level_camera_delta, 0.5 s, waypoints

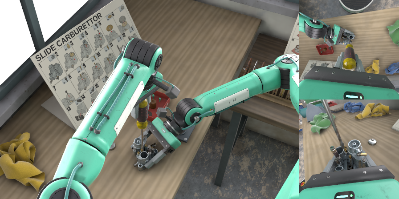R -33 1033 648, -74 47 -48, -54 0 84, 75. L -32 798 646, -6 100 5, -70 -1 -71, 31. Base. Camera 1053, -1 76 65, 100 1 0

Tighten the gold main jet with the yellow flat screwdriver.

R500500500500500500490 L500499498500380501469 B500500500
